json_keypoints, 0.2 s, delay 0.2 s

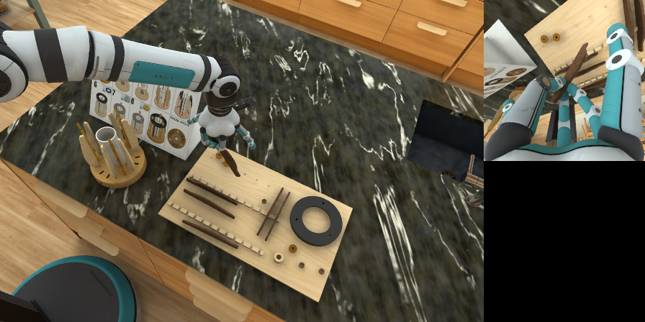R 705 -268 217, 1 4 -100, -94 -34 -2, 5, tips 0 -10 147, 94 -31 143, 7 8 147, -6 8 147, -102 -33 139. Base. Camera 306 -644 954, 45 32 -83, 66 -75 7
{"arm": {"points": [704.5, -273.1, 336.7, 717.0, -263.8, 217.1, 694.0, -272.2, 216.6], "thumb": [0.0, -10.2, 146.8], "index": [94.2, -31.0, 142.8], "middle": [6.7, 8.0, 146.8], "ring": [-6.4, 7.8, 147.2], "little": [-102.0, -32.9, 138.6]}, "base": [0.0, 0.0, 0.000]}

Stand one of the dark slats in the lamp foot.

{"arm": {"points": [707.6, -233.2, 330.9, 697.6, -198.2, 216.1, 682.2, -210.9, 215.3], "thumb": [0.0, -4.7, 144.0], "index": [94.9, -31.2, 142.3], "middle": [2.8, 3.6, 144.1], "ring": [-2.9, 3.5, 144.4], "little": [-102.9, -33.1, 137.7]}}
